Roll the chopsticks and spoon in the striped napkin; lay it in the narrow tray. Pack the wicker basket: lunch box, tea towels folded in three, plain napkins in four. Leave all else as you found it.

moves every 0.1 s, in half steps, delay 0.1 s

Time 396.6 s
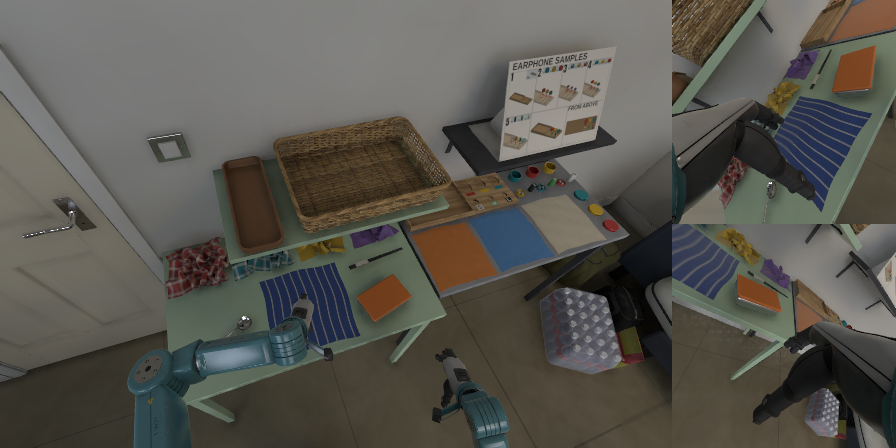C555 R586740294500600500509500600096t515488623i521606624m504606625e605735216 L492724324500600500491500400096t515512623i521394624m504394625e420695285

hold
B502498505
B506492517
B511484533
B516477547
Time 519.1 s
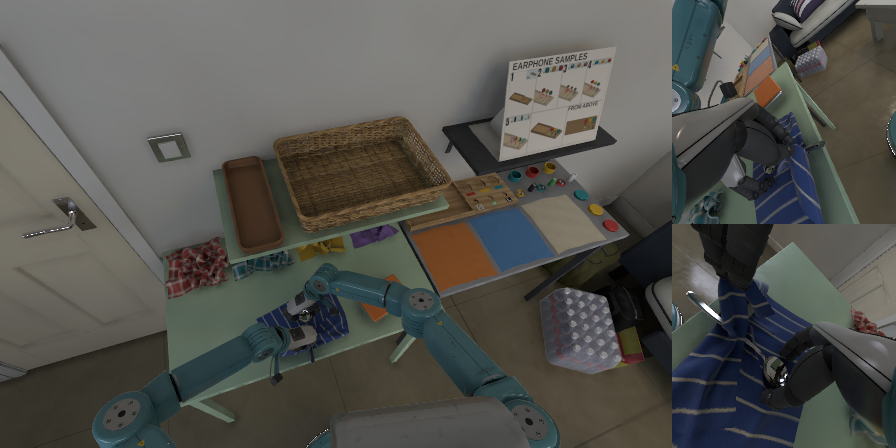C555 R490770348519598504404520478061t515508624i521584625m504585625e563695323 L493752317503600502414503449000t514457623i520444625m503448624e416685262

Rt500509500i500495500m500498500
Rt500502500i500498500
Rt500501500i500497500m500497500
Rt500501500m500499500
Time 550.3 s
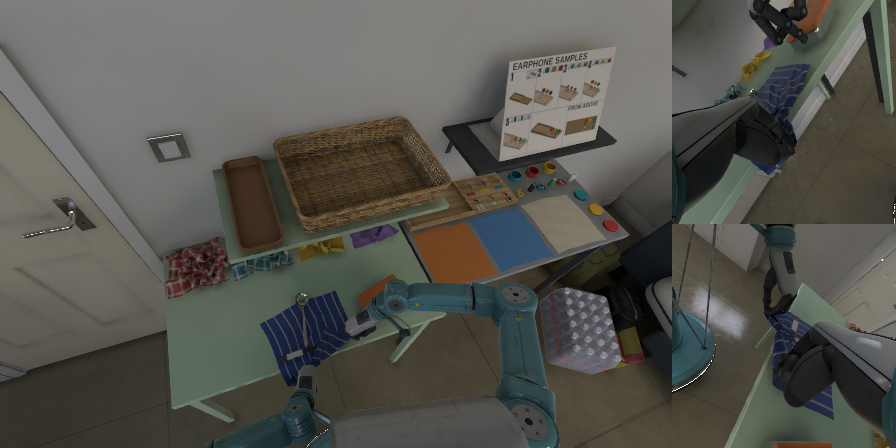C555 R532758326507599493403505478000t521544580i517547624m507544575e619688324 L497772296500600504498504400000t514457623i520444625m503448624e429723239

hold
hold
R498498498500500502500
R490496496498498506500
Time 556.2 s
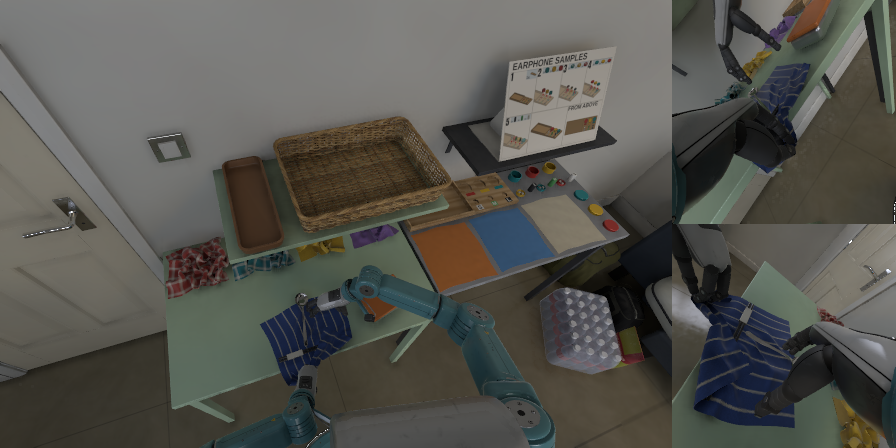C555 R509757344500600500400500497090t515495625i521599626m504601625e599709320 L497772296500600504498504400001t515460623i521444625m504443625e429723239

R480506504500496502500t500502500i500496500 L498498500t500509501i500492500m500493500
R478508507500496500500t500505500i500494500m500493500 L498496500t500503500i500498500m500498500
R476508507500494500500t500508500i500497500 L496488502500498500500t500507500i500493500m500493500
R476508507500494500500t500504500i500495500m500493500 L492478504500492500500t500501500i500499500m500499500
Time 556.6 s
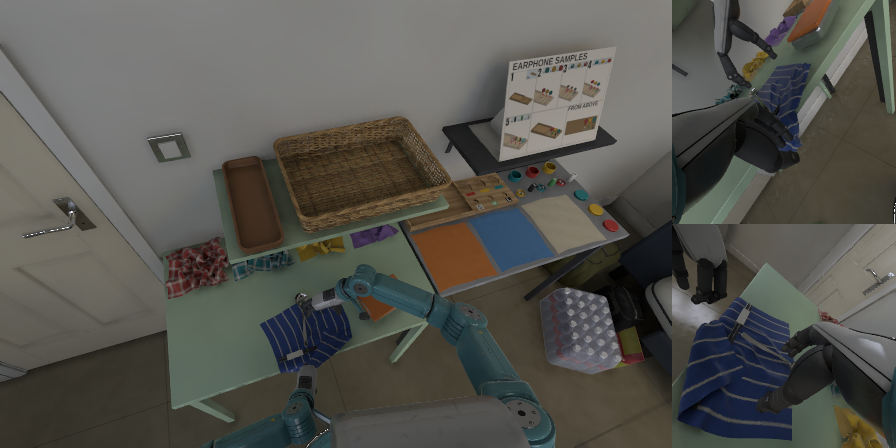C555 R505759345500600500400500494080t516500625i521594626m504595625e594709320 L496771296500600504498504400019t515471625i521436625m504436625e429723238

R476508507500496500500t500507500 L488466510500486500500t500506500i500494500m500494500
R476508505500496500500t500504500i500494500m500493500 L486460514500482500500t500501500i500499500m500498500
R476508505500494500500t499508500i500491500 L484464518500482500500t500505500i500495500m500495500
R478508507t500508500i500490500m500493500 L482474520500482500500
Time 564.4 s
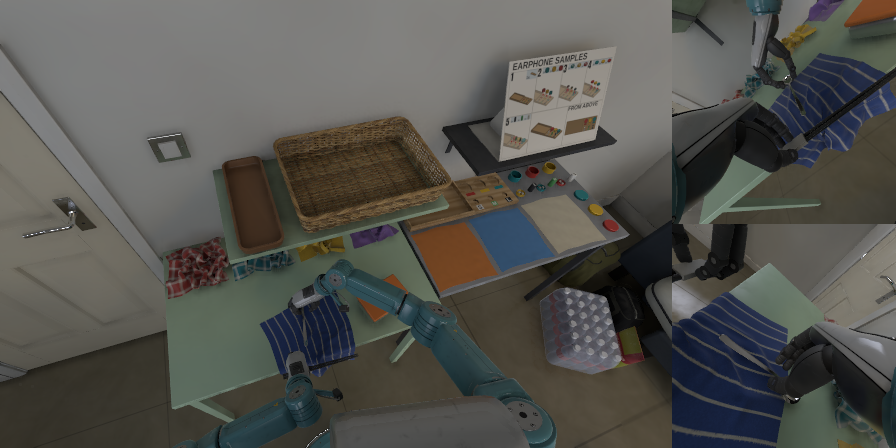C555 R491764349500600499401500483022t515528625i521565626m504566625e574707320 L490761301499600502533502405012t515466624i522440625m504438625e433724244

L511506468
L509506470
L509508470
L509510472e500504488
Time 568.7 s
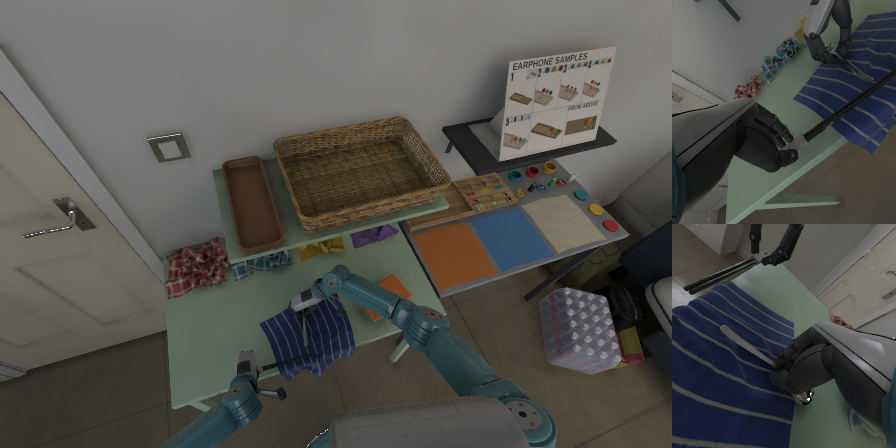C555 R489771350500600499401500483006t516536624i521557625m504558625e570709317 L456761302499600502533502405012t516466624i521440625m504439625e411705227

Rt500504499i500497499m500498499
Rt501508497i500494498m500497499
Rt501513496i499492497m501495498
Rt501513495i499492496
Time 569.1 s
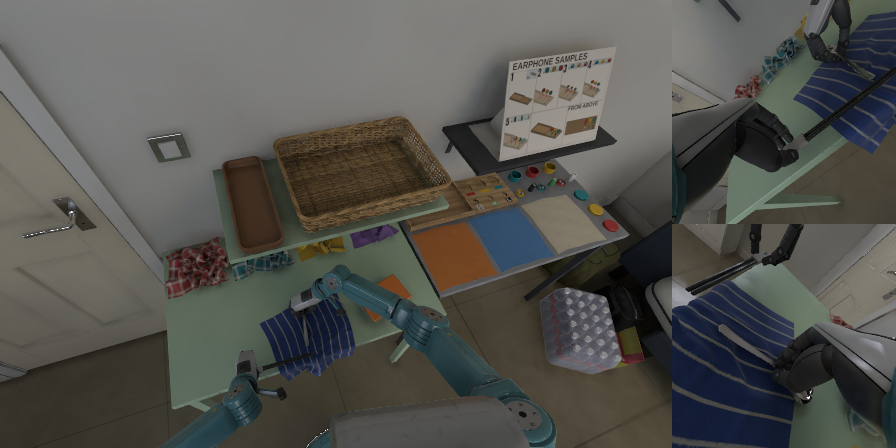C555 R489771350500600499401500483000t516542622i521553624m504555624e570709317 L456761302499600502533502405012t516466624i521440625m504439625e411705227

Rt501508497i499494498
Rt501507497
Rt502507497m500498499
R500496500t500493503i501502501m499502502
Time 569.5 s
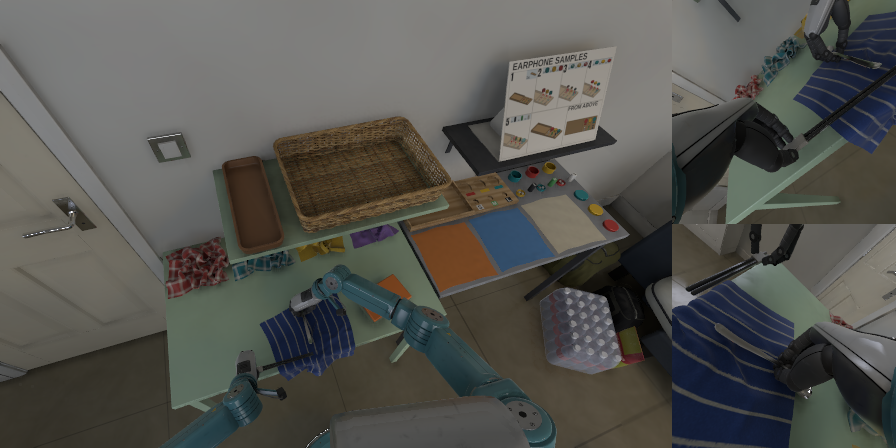C555 R489771350500600499401500483000t515545621i520553624m505553623e570709317 L456761302499600502533502405012t516466624i521440625m504439625e411705227

R500492500t500496503i501499501m499499502
R500488500i501498501
R500488500t500502501i500496500m500496500
R500488500i500495500m500499500 Lt501485495i499511496
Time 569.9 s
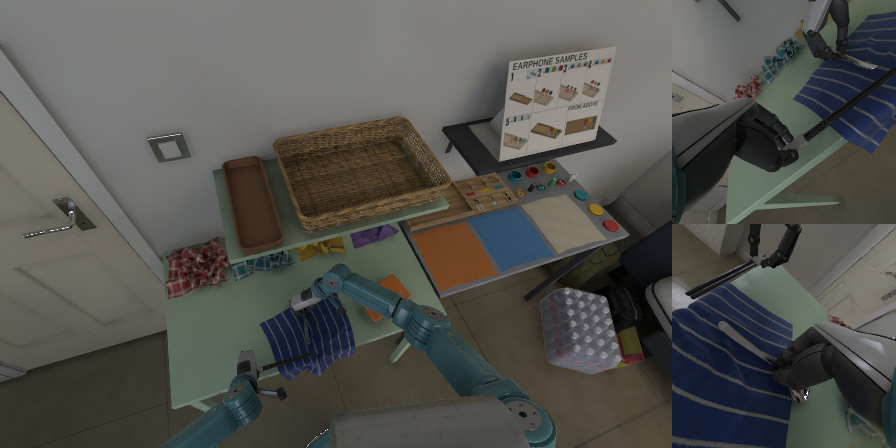C555 R489770349500600500401500483000t515540624i522553626m504553625e570708318 L456761302499600502533502405012t516466624i521440625m504439625e411705227

R500490500t501503499i499498499m500499499
R500494500t502510496i499493497m501497498
Rt502518493i499490495m501494497
Rt503521491i499490495
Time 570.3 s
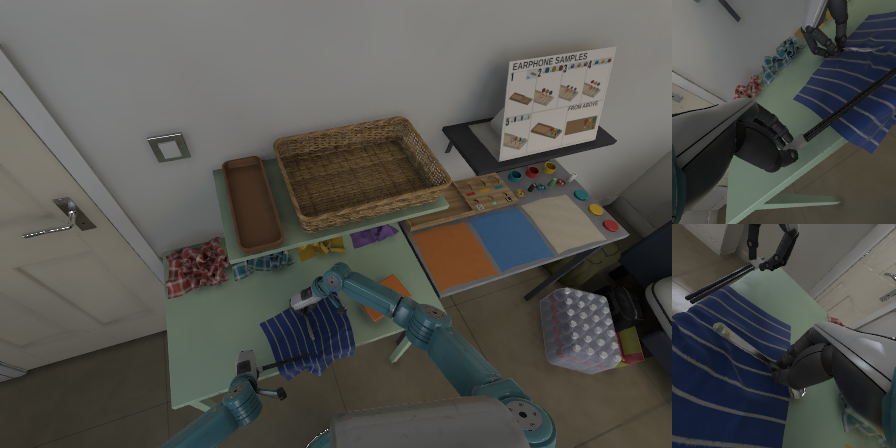C555 R489768349500600499401500483000t514540624i521549625m504551624e571708318 L456761302499600502533502405012t515466624i521440625m504439625e411705227

Rt504522491i499490495m500494498
R500498500t504518494i499492496m500496499
R500496500504504500500t503514495i499494497m500497499
R502494498508508502500t503515495i498493497
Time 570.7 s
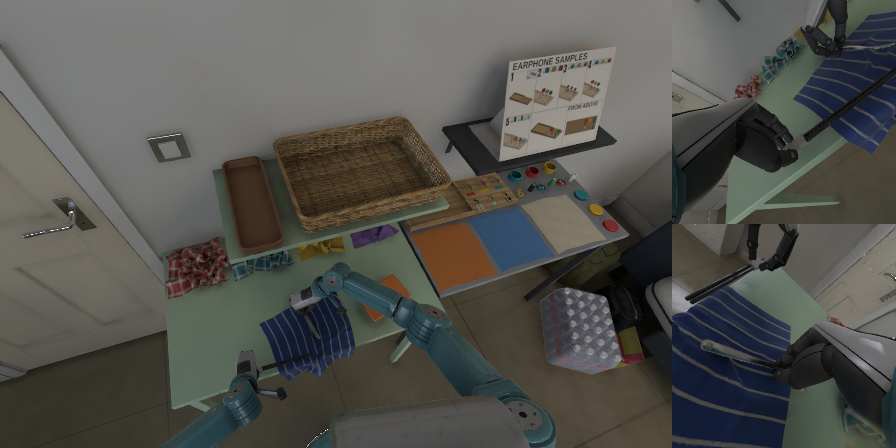C555 R489768349500600500401500484000t514542624i522548625m504549625e571708318 L456761302499600502533502405012t515466624i521440625m504439625e411705227

R504492496512510502500m500496498
R502490496514512502500
R502490494514512502500
R502488494514512502500
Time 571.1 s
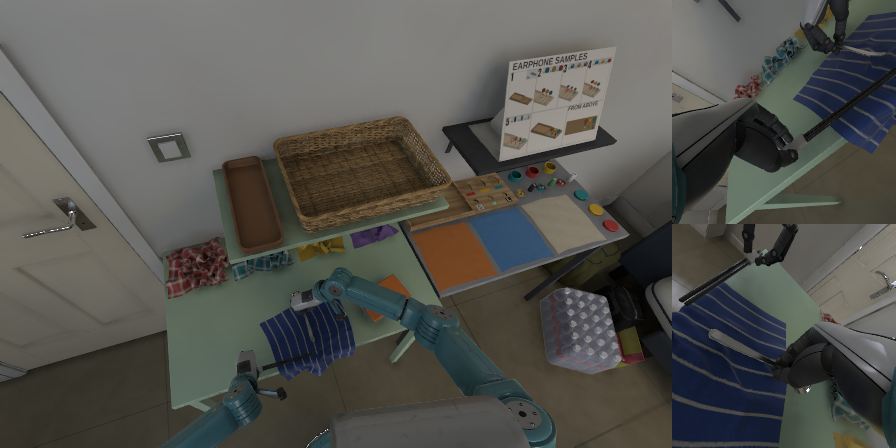C555 R490766349499600509400500492000t514543624i521550625m504549625e577710318 L456761302499600502532502405012t515466624i521440625m504439625e411705227

R500490496512510502500
R500494498508508502500
R500496498
hold
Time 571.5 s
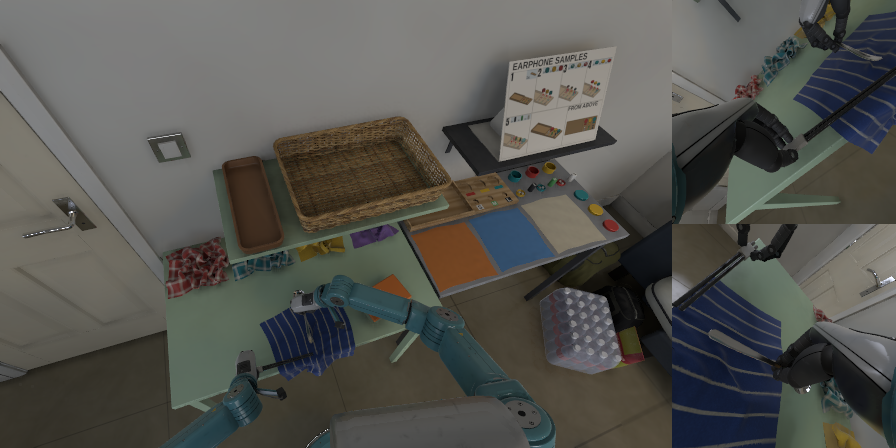C555 R490764349499599517400499498000t514543624i521550625m504549625e581711318 L456761302499600502533502405012t515466624i521440625m504439625e411705227

hold
hold
R502500498500508500500e504498504
R502500496500514500500
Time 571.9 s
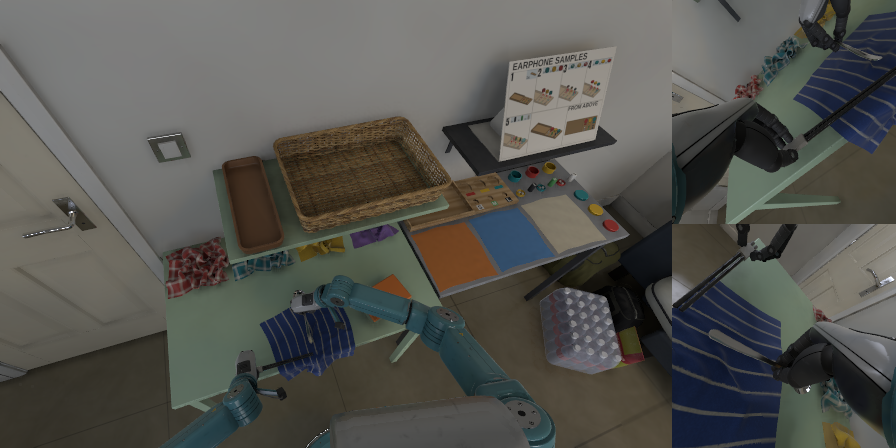C555 R490764349499599516400499499000t514543624i521550625m504549625e581711318 L456761302499600502533502405012t515466624i521440625m504439625e411705227

R504500496500520500500
R504500496500526500500
R504500494498530500500
R502498494498532500500
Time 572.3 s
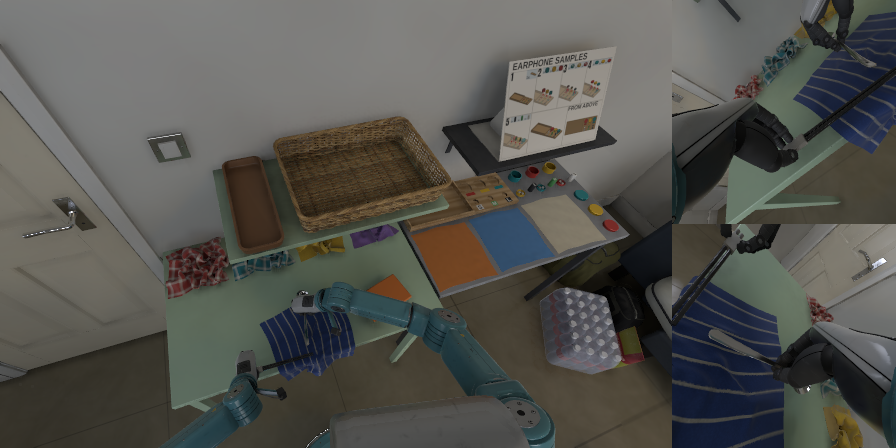C555 R491764348502599516401499516000t514543624i521550625m504549625e583712317 L456761302499600502533502405012t515466624i521440625m504439625e411705227

R504500492498534500500
R504500492500536500500 Lt500485495
R506500492500538500500
R506498494498538500500
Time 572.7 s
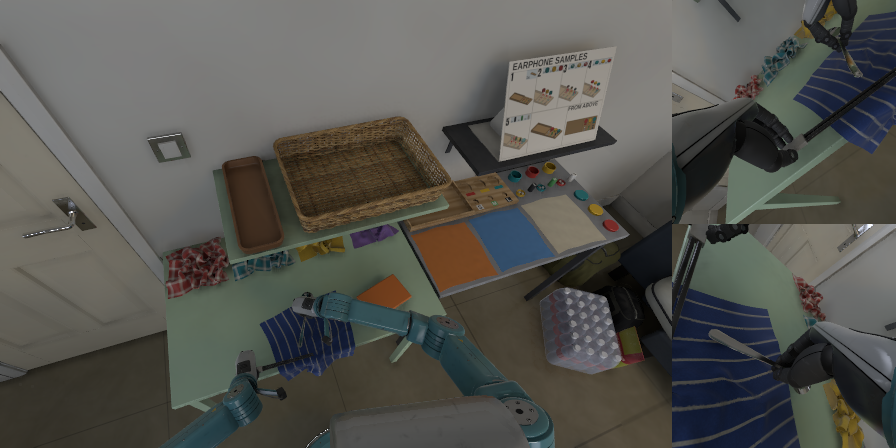C555 R492764346506599514409499540000t514543624i521550625m504549625e582716314 L456761302499600502533502405012t515466624i521440625m504439625e411705227

R506498492498538500500
R504500492500536500500 Li500511496m501506497
R504500494500534500500
R506500494498532500500
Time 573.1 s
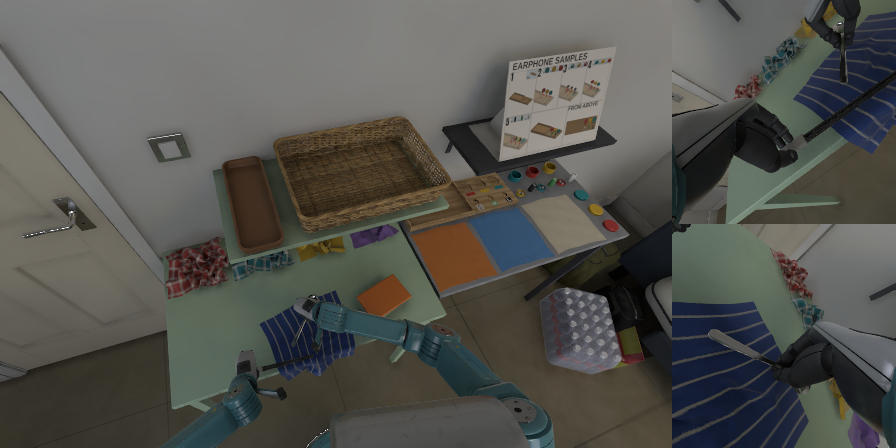C555 R493764344508599511423500564000t514543624i521550625m504549625e580720310 L456761302499600502533502405012t514466624i521440625m504438625e411705227

R506500494500532500500
R506500492500532500500
R506502492500534500500e482506488
R506502492500536500500
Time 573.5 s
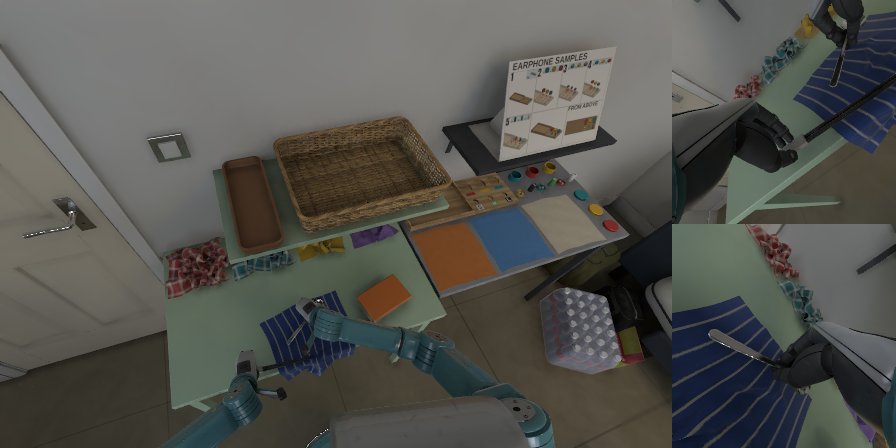C555 R494764343510599507441500580000t514543624i521550625m504549625e577723307 L456761302499600502533502405012t514466624i521440625m505438625e411705227

R508504494500536500500
R508504492498534500500 Lt502485495
R508506494500534500500
R506506494500532502500
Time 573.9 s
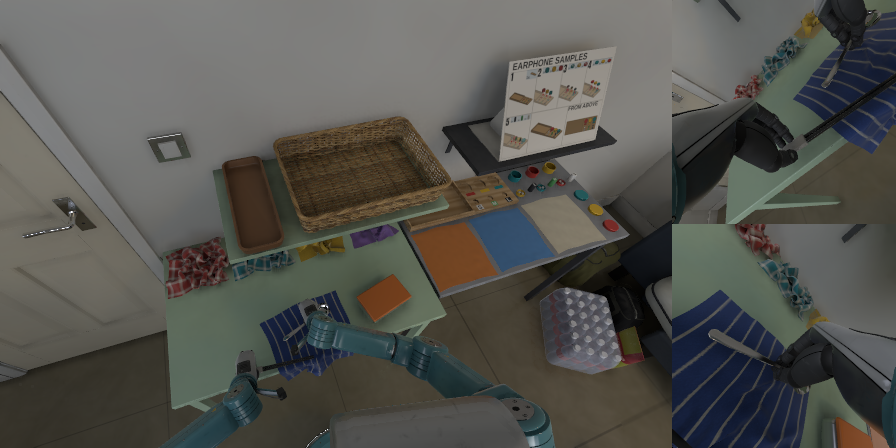C555 R496765341511599504463501593000t514543624i521550625m504549625e572724303 L456761302499600502533502405012t514466624i521440625m505438625e411705227

R506506494500526502500
R504506496500522500500
R504506498500516500500
R502506498500510502500
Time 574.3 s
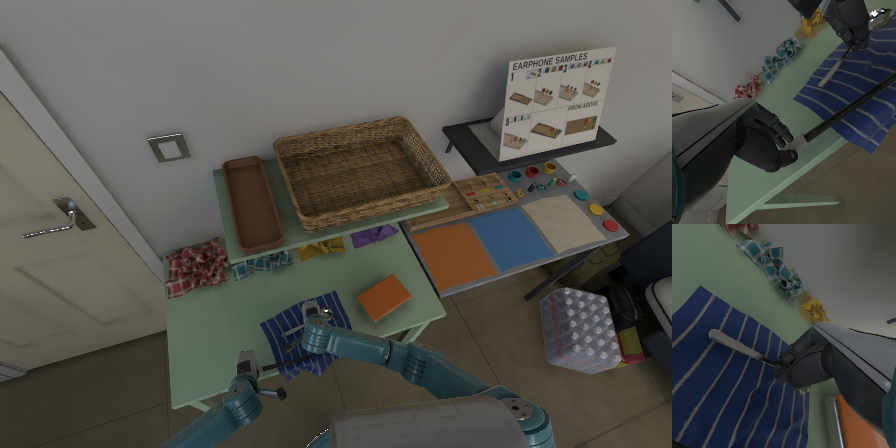C555 R497766340511599502482500598000t514543624i521550625m504549625e569725300 L456761302499600502533502405012t515466624i521440625m505439625e411705227

R502510498
R502512500500502504500
R500512500498500506500
R500512500498500506500
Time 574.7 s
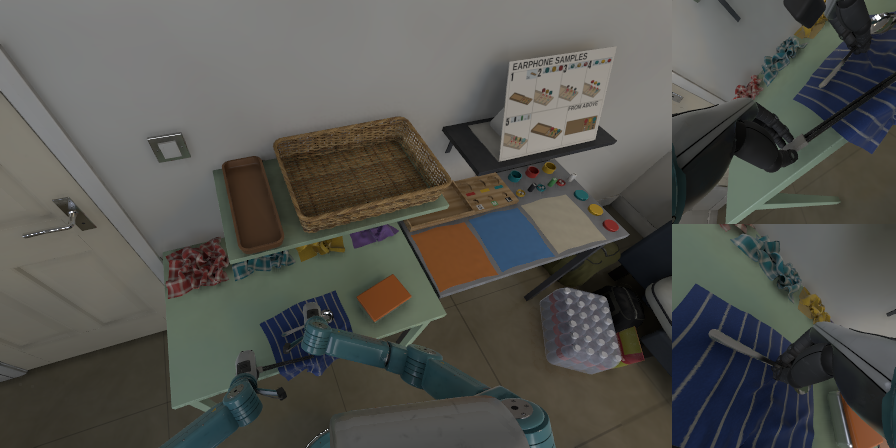C555 R497768340508600501485500599000t514543624i521550625m504549625e569726299 L456761302499600502533502405012t515466624i521440625m505439625e411705227

R500512500500500504500
R502510500500500504500
hold
Lt503485495
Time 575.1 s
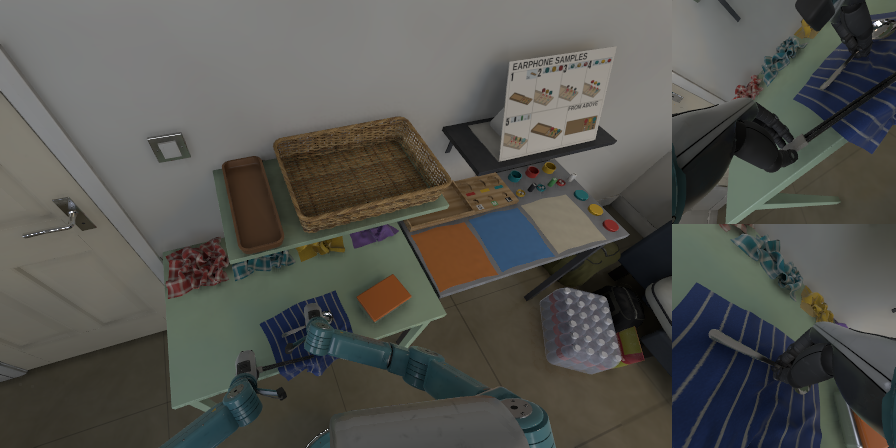C555 R497771340505600500485501599000t514543624i521550625m504549625e570727298 L456761302499600502533502405012t515466624i521440625m505439625e411705227

hold
hold
R504502500500500504500
R506504498500500506500
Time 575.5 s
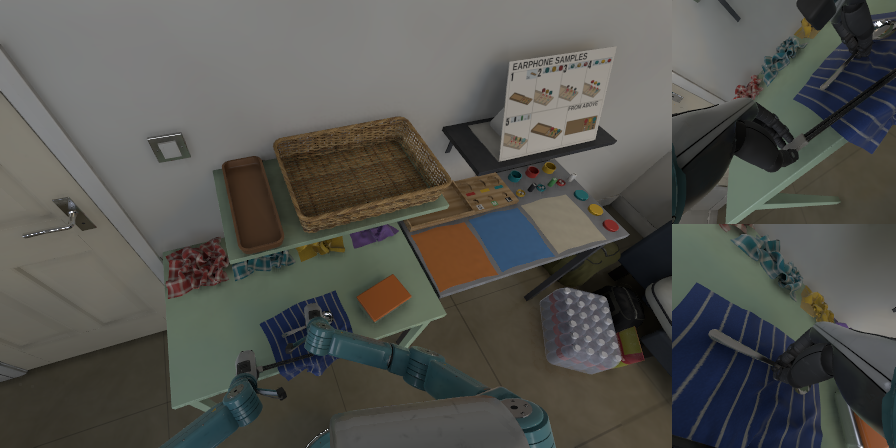C555 R497771340505600500485500599000t514543624i521550625m504549625e570728298 L456761302499600502533502405012t516466624i521440625m505439625e411705227

R508504498498500506500
R506504498498500506500
Rt503509497i499494498m500499499
R502500500500500502500t502500499i500502499m500504500
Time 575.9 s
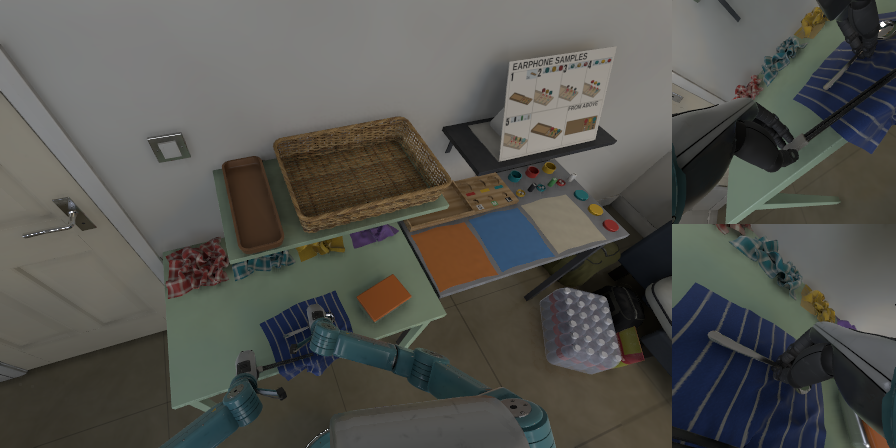C555 R499772339500600499485501599000t514543624i521550625m504549625e574729297 L456761302499600502533502405012t516466624i521440625m505439625e411705227

Rt502495500i500506500m500507500
Rt501494501i500509501m500506501
Ri500505500m500504501
Ri500503500m500503501
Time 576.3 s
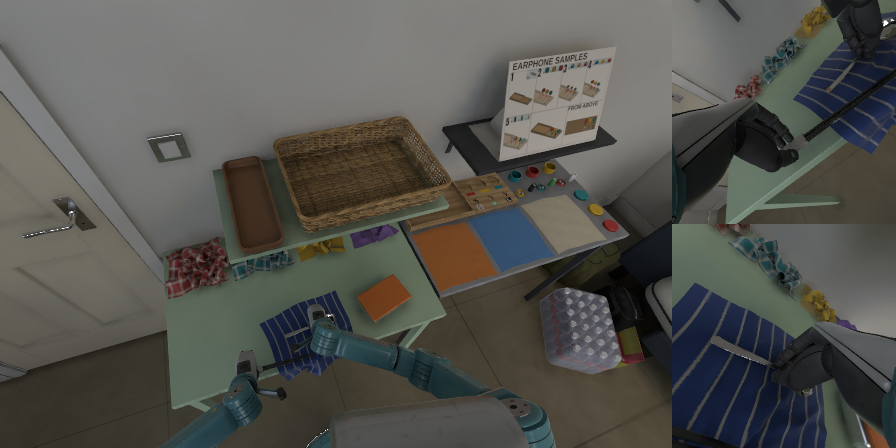C555 R499771339500600499485501599003t515538624i521557626m504556625e574729297 L456761302499600502533502405012t516466624i521440625m505439625e411705227

Rt500497500i500502500m500504500
Ri500502500m500503500
hold
hold
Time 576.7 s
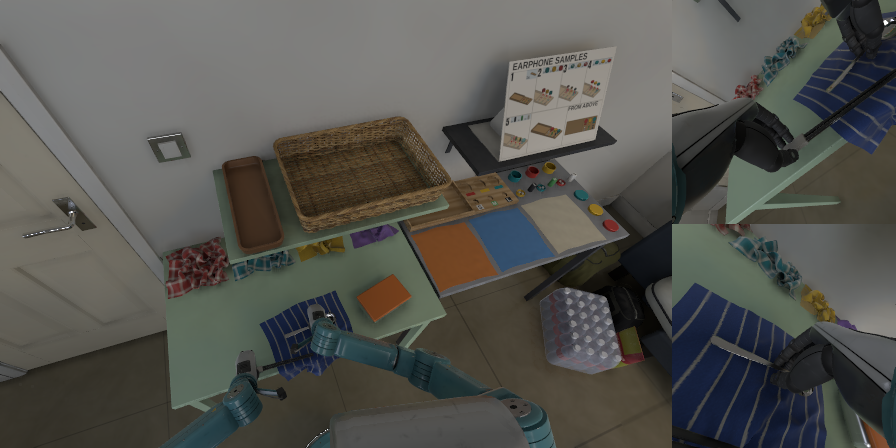C555 R499771339500600499485501599010t515535625i521559626m504560626e574729297 L456761302499600502533502405012t516466624i521440625m505439625e411705227

hold
Rt500498500i500502500m500502500
Rt501497500i500503500m500503500
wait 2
Rt500499500
hold
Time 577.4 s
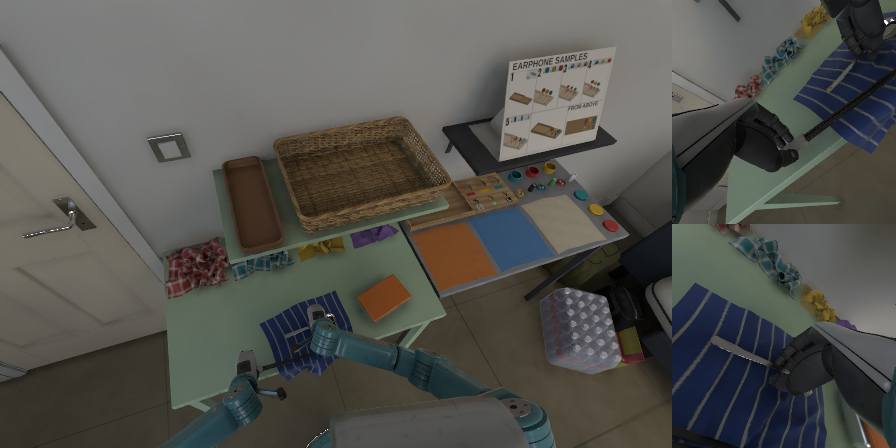C555 R499771339500600499485500599016t515531625i521562625m504563626e574729297 L456761302499600502533502405012t516466624i521440625m505439625e411705227

hold
R500490500500498500500t500499500i500501500m500501500 L500500502
R502478500500496500500t500498500i500502500m500502500 L502500504
R502468502500494500500t500498500i500502500e506490516 L506500506
R502466502500492500500t500498500i500502500m500502500 L506500506
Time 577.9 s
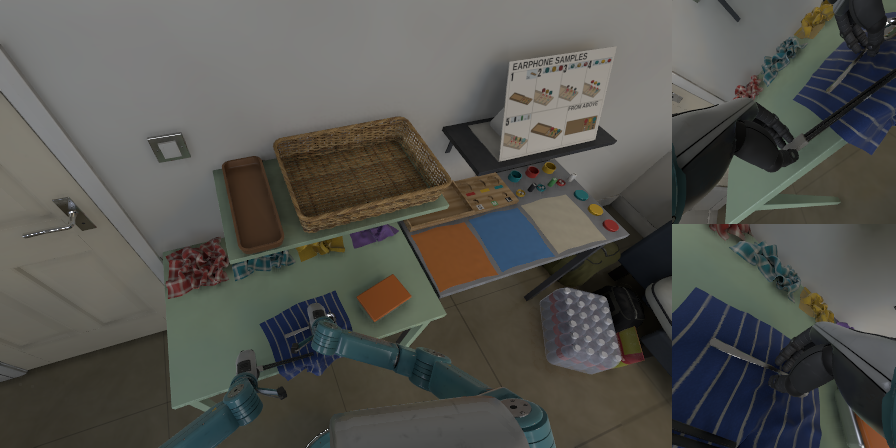C555 R499768339500600500483500599018t515530625i521563625m504564626e575729298 L456761303499600502533502405012t516466624i521440625m505439625e411705228

R500470504500490500500t500498500i500502500m500502500 L506500508
R502478504500490500500t500498500i500502500 L508502508
R504486506500486500500t500498500i500502500m500502500 L512502510
R506496510500482500500t500498500i500502500 L516502514
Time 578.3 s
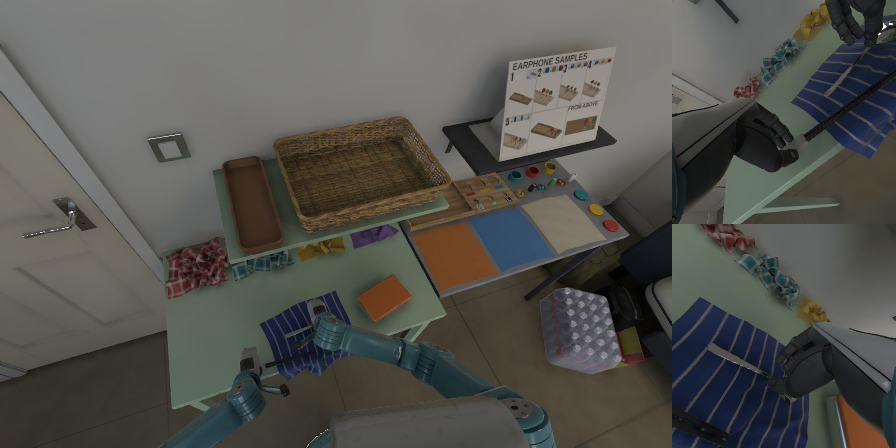C555 R499763340499600500476500597023t515528625i521566625m504566626e576727301 L458762304499600502532502405012t516466624i521440625m505439625e412706230

R510500516500476500500t500498500m500502500 L520504518500498500500
R513502522500470500500t500498500i500502500 L524506519500496500500
R517502526502466500500 L529506521500496500500e521518534
R519502526502464502500t500498500i500502500m500502500 L531506523500496500500
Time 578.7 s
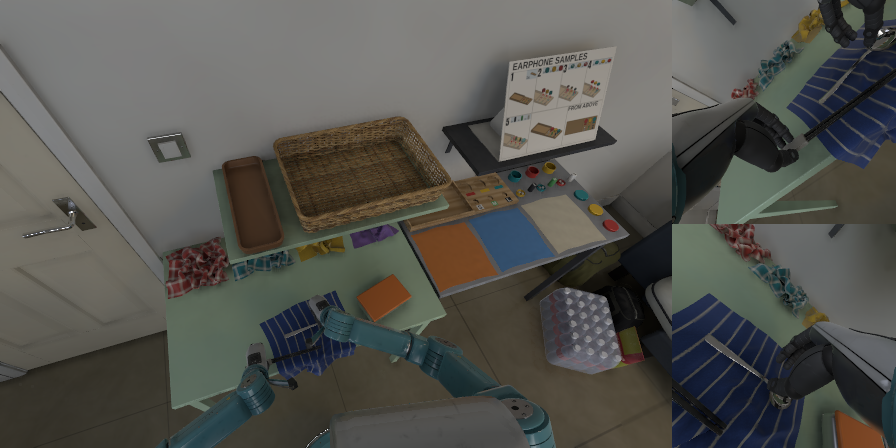C555 R501763344500600500458500591027t515526624i521568625m504568626e582726304 L462763308499600502534502406012t516466624i521440625m505439625e416710234

R519502528500462502500 L531506525500494500500
R519500530500462502500t500498500 L531506523
R519502530500462502500 L531506523500496500500
R521504528500464502500i500501500m500501500 L531508523500494500500
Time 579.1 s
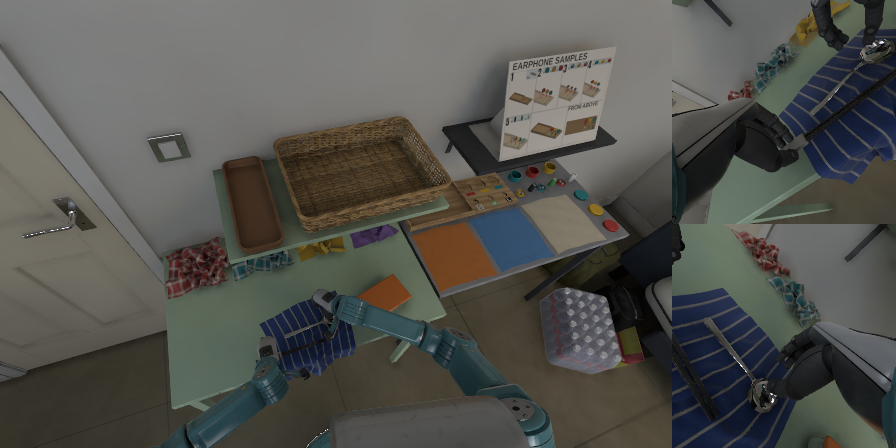C555 R505763350499600501434499575031t515524624i521570626m504570626e591722309 L469764313499600501537502407012t516466624i521440625m505439625e421714241

R521502530500464502500 L533506523500494500500
R521502530500464502500t500498500i500502500m500502500 L531506523500494500500t501485495m499505498
R521500530502464502500 L531506523
R521502528502464502500i500502500 L531506523502496500500
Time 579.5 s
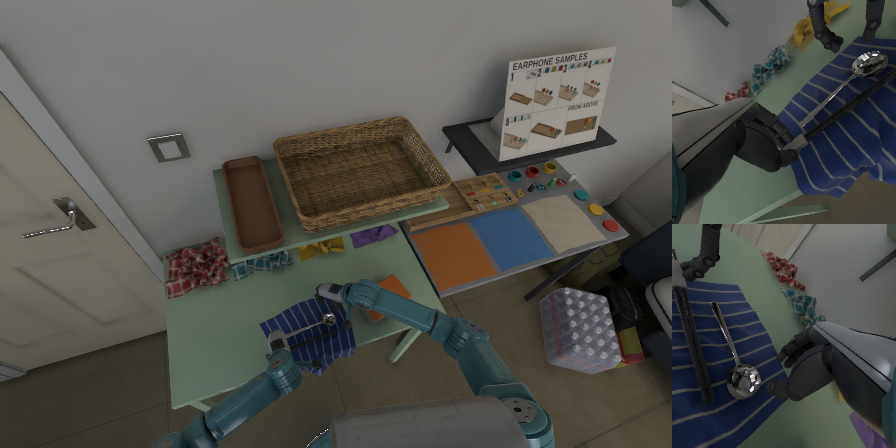C555 R510763356497600501416497555033t515523624i521571626m504571626e597717313 L476765318499600501541501409012t516466624i521440625m504439625e428718247

R519502528500466502500 L529506521502496498500
R517502526500468502500t501498500m500502500 L526506517500496498500e525506525
R512500520500476500500i500501500e502478516 L520504514500496500500e521502522
R508500512500484500500 L514502510
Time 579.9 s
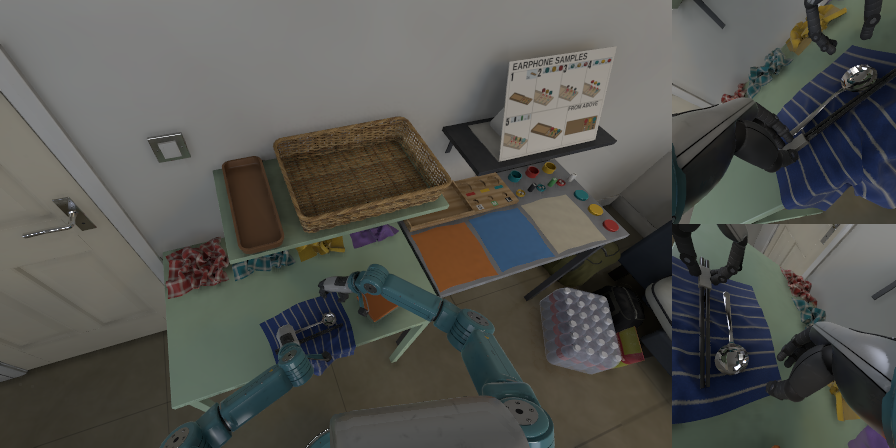C555 R513764361496600501406496533036t515521624i521573626m504573626e600712317 L481767322500600501544501410012t515466624i521440625m503439625e434721253

R504500506500490500500 L506502506
hold
hold
hold
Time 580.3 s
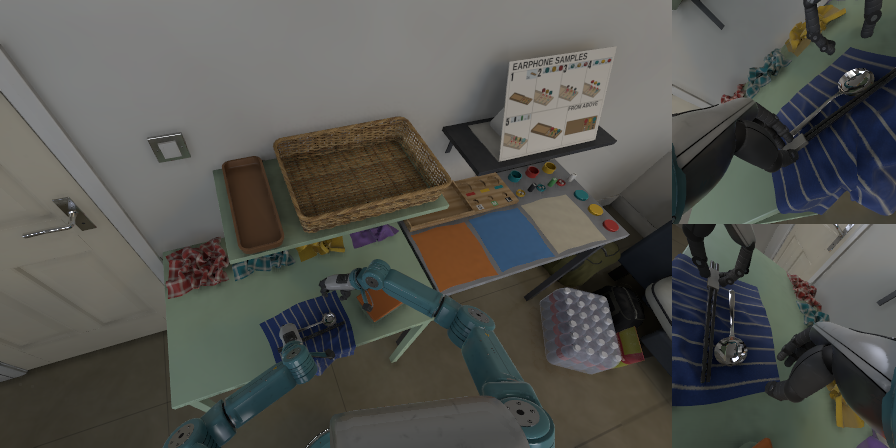C555 R514764363496600500404496528038t515520624i521573626m504574626e599710319 L483767324499600502544502410012t515466624i521440625m503439625e436721254

L502506500
L502512502
R500500500 L500516504
L500518504
L502518502
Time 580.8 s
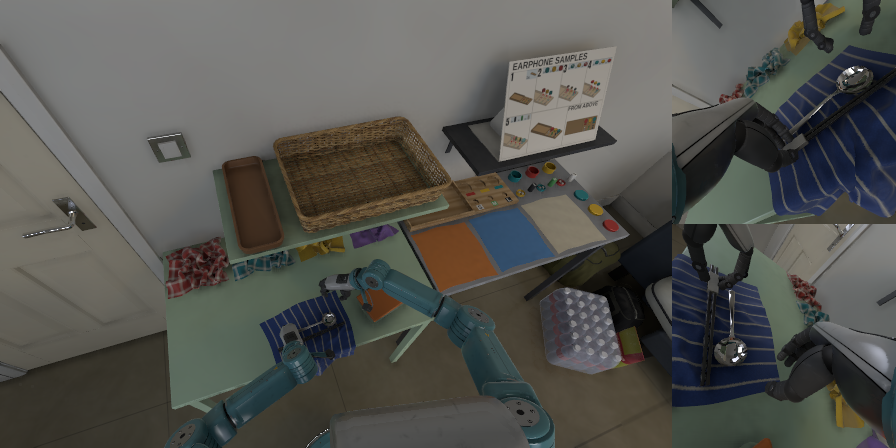C555 R514764362496600500404496528038t515520624i521573626m504574626e599710319 L483769324499600502544502410012t515466624i521440625m503439625e437722254

L500514502
hold
Lt500489497i500508498m501503499
Lt500496499i500503499m500501500
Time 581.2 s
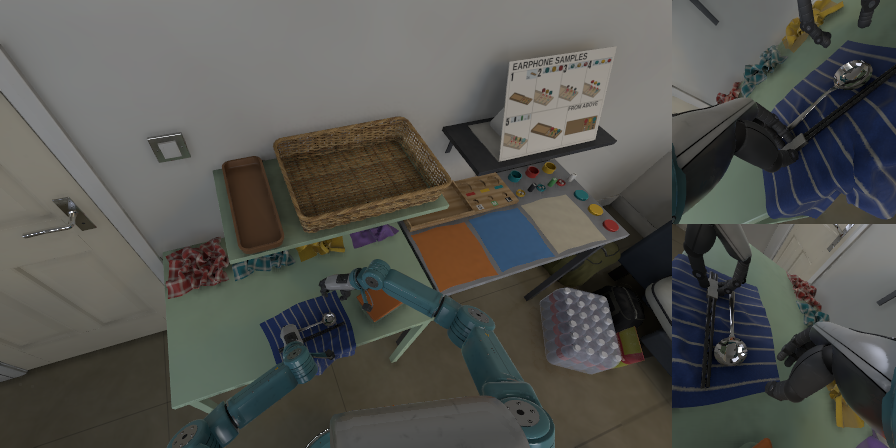C555 R514764362496600500404496528038t515520624i521573626m504574626e599710319 L483772324499600502544502410012t515466624i521440625m503439625e438722254

Lt500501500i500499500m500499500
hold
Lt500501500i500498500m500498500
Lt500501500i500498500m500498500
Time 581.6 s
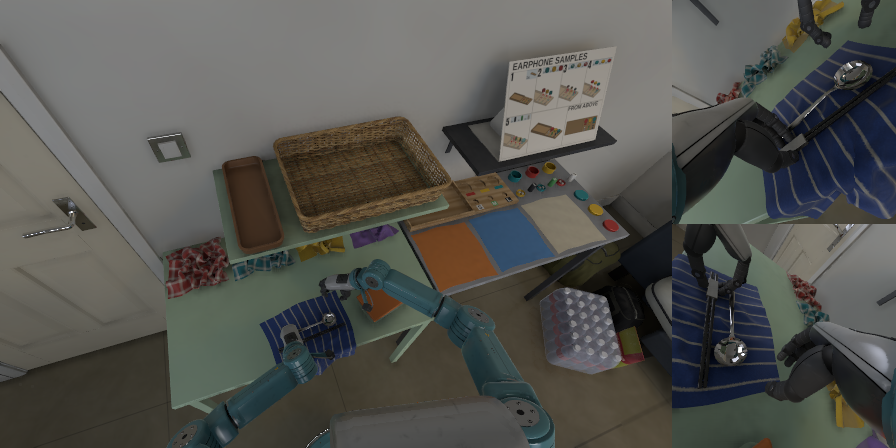C555 R514764362496600500404496528038t515520624i521573626m504574626e599710319 L483772324500600502544502410015t515468624i522439625m503438625e438722254

Lt500502500
hold
hold
Lt501501500
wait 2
L500492500500502500500t500502500i500499500m500499500
L500482500500504500500t500503500i500498500m500498500
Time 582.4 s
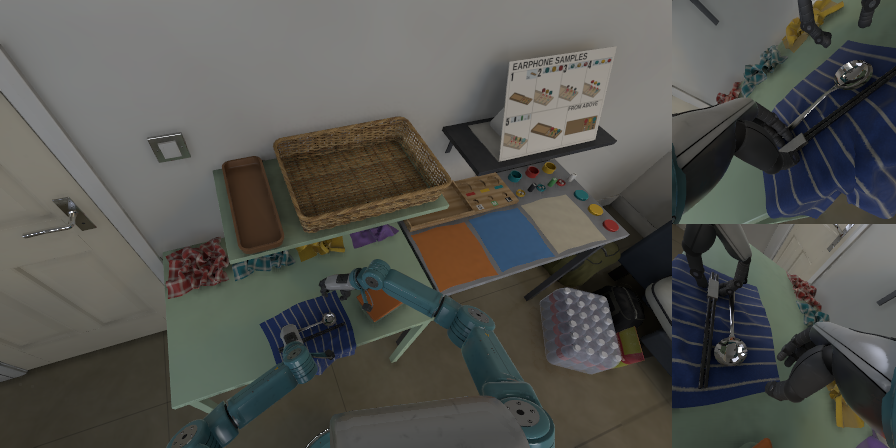C555 R514764362496600500404496528038t515520624i521573626m504574626e599710319 L483772324499600502544502410019t516470624i522437625m503436625e438722254

R500502500 L498474502500506500500i500497500
R500504500 L498470502500506500500t500503500i500497500m500497500
R500504500 L498474500500506500500i499497500m501498500
R500504500 L498480500500508500500m501498500
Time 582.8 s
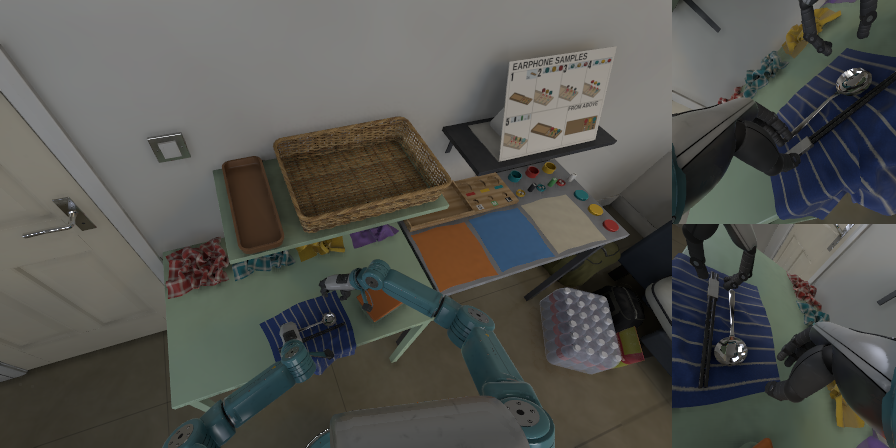C555 R514764363496600500404496528038t515520624i521573626m504574626e599710319 L483767325500600502541502409024t515473624i522434625m503433625e436721254

R500504500 L496488502500512500500i500498500
R500504500 L492494506500516500500t500502500m500498500
R500504500 L488498510500520500500
R500504500 L486502512500524500500i500499500e472478499
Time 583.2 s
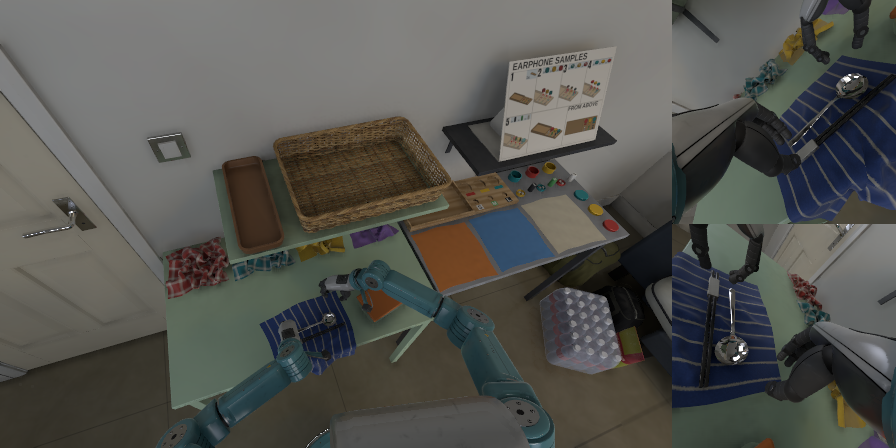C555 R514765363496600500404496528038t515520624i521573626m504574626e599711318 L482764325500600502533502406028t515474624i521431625m504431625e433719254

R500504500 L482504516500528500500i500499500
R500506500 L478504519500530500500t500502500i500498500m500499500
L476504521502532500500
R500504500 L476506521502534498500m500499500
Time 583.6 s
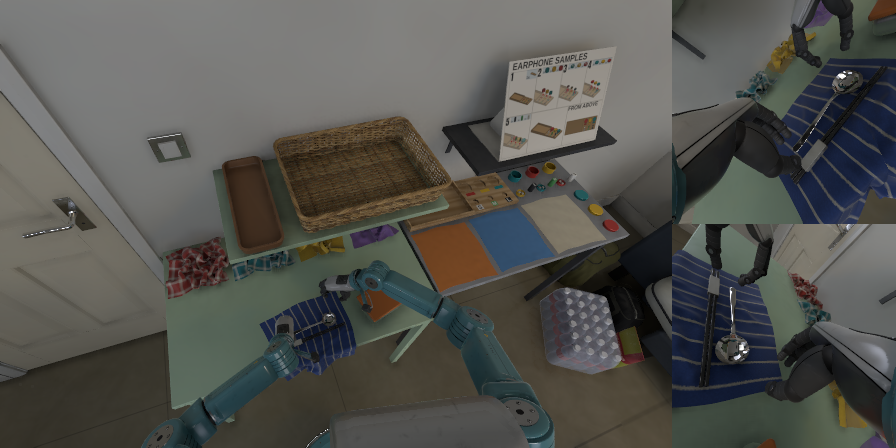C555 R514766363496600500404496528038t515520624i521573626m504574626e599711318 L478765328500600502514502401031t515476624i521430625m504430625e427714253

R500504502 L475506523502536498500m500499500
R500504500 L475506523500534500500t500501500i500499500m500499500
R500504500 L477504523500534500500m500499500
L477504523502532500500t500502500i500498500m500499500
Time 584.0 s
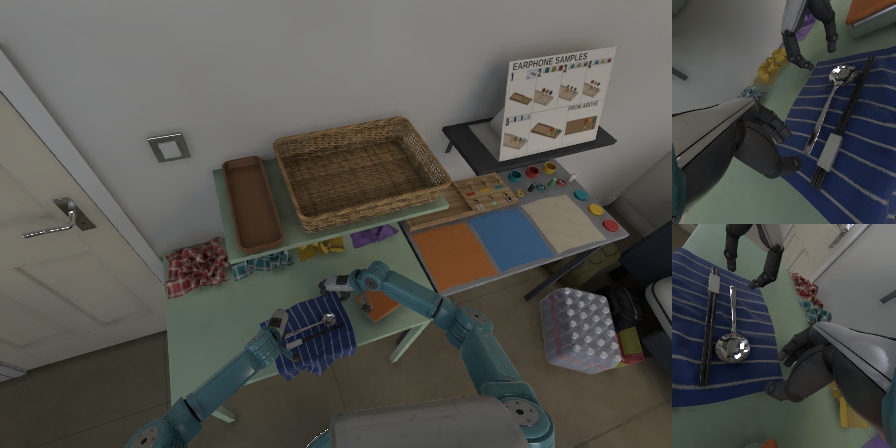C555 R514767363496600500404496528038t515520624i521573626m504574626e599711318 L473766333500600503488503401034t515477624i521429625m504429625e422709253

R500502500 L476504521502530498500t500501501m500499500
R500502500 L480504516500526498500t500502501m500498500
L484502514502520500500m500499500
R500502500 L488502510502514500500
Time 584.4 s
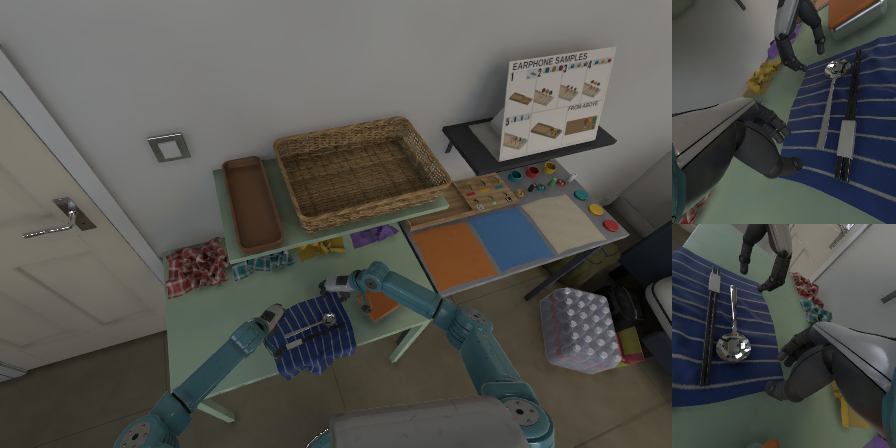C555 R514767363496600500404496528038t515520624i521573626m504574626e599712318 L468767338502600503467503406037t515479624i521427625m504427625e419703255

L494502504
L498502502500502500500
hold
hold
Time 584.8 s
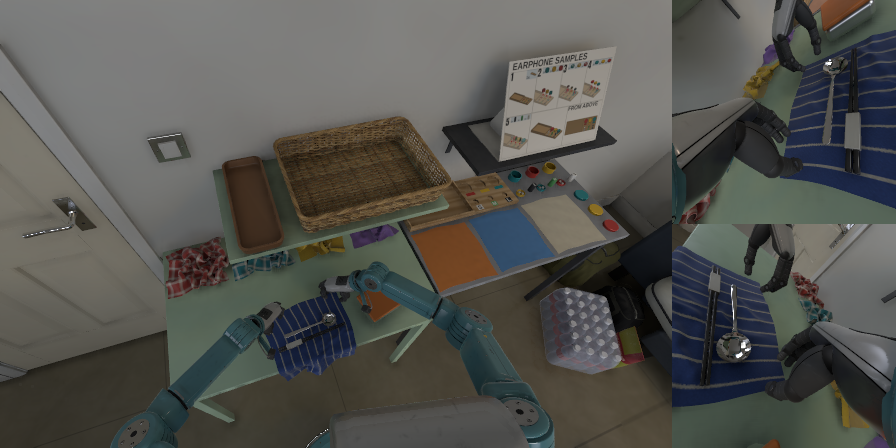C555 R514768363496600500404496528038t515520624i521573626m504574626e598712318 L467767339502600504461504408038t515480625i521427625m504427625e419702256

R498506500 L500506498
R496512500 L498512498e500498502
R494516500 L496518498
R494518500 L496520500
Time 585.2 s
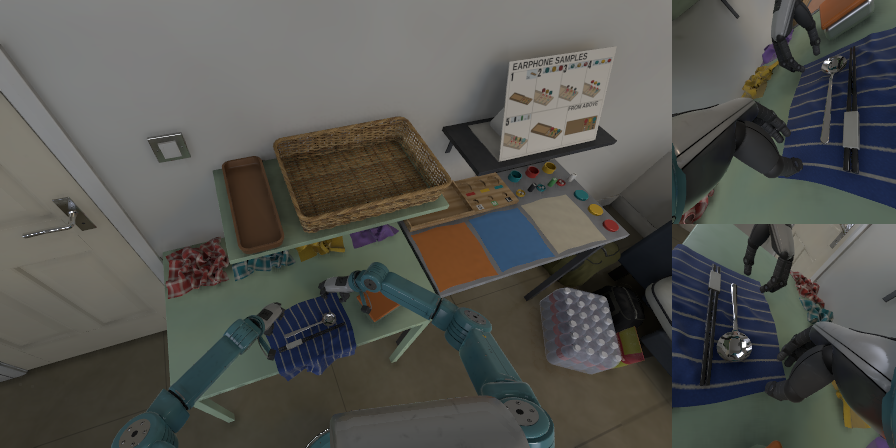C555 R514769363496600500404496528038t515520624i521573626m504574626e598712318 L467769339502600504460504408038t515480625i521427625m504427625e419702256

R494516498 L498520498
R496512498 L498514498
R498508500
Rt500501500 L498508500
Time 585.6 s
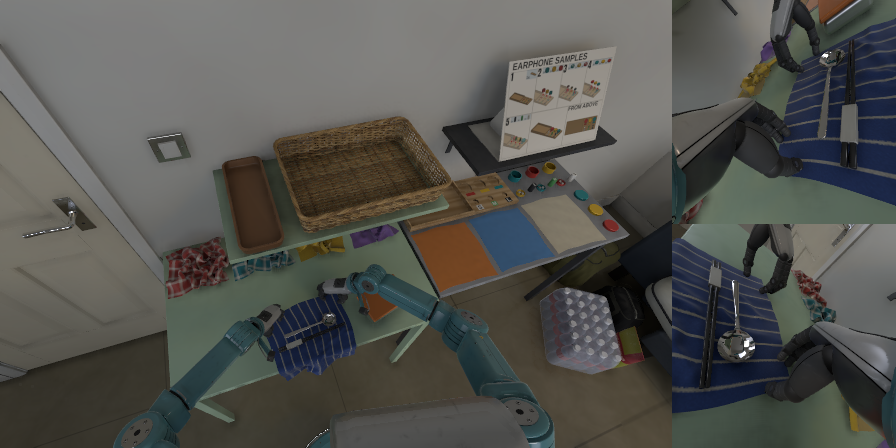C555 R513771363496600500404496528039t515520624i521573626m504574626e596713317 L466771339502600504461505408038t515480625i521427625m504427625e420703256

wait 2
Rt500503500i500498500m500497500 Lt500497500i500502500m500502500
Rt500504499i500497499m500498499 Lt500495499m500501500
Rt501511499i499493499m501496499 L500508500t500490498i499505499m500503499
R498508500t501516497i499490498m501495498 Lt501485497i499508499m500504499
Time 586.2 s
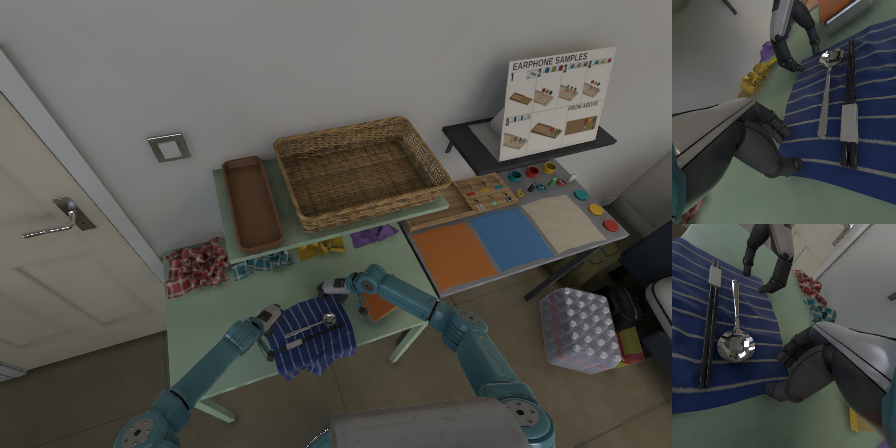C555 R513771363496600500404496528037t515520624i521572625m504572625e596713317 L466772339502600504461504408036t515479624i521428625m504428625e420703256

Lt501488498i500506499
Rt499495501i500505501m500502501 Lt500506502i500497501m500499501
Rt499492503i501505502m500501502 Lt499508502i500497501m500500501
Rt499490503 Lt499509502
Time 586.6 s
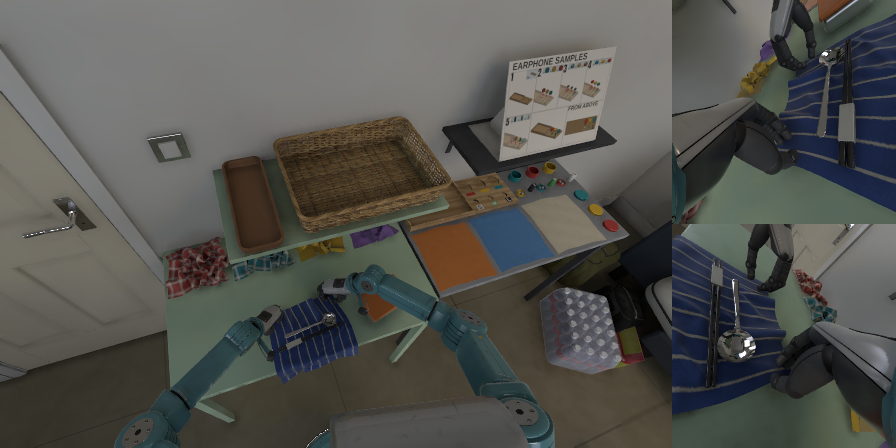C555 R512772363496600500404496528018t516533622i521564624m505568624e595713317 L466772339502600504461504408020t516468622i521434624m504431624e420703256

R500506498t500496502i500498500m500498500 L502504500t499504501i500502500m500502500
R498506498t500501500i500497499 Lt500501501i500501500m500501500
Rt501508498i500493498m500496498 L502506500t500495499i500504499m500502499
R496508498t502515496i500490497m500494498 L504506500t501486497i500509498m500504499
